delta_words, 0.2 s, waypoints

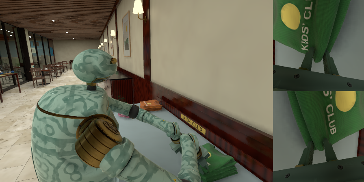R 334 596 713, 47 87 17, 81 -50 31, 26. L 282 596 849, 47 87 18, -81 50 -30, 25. Base. Camera 659, -1 23 97, 100 3 0

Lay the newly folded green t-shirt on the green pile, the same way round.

R left 10 up 7 near 3 tipaway 0 L left 11 up 2 near 5 tipaway 0 open 1 B500499500
